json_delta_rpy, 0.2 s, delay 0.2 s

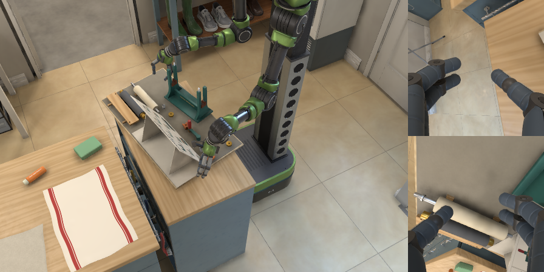R 502 -288 975, 36 3 -93, -63 74 -22, 57, tips 0 -38 146, 12 36 147, -12 36 147. L 621 442 1060, 59 37 -72, -23 -78 -58, 38, tips 0 28 146, 12 -27 147, -12 -27 147. Base. Camera 1030 1334 2571, -27 -55 -79, -89 46 -2

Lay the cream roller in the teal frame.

{"right": {"position": {"x": 22.6, "y": 43.7, "z": -8.9}, "rotation": {"roll": -3.5, "pitch": 2.3, "yaw": 10.6}, "grip": 0.46, "middle": {"middle_x": 0.0, "middle_y": 1.6, "middle_z": -0.4}}, "left": {"position": {"x": -0.3, "y": -2.1, "z": 1.1}, "rotation": {"roll": 0.1, "pitch": 0.0, "yaw": 0.0}}, "base": {"forward": 0.0, "left": -0.5, "turn_left": 0.0}}
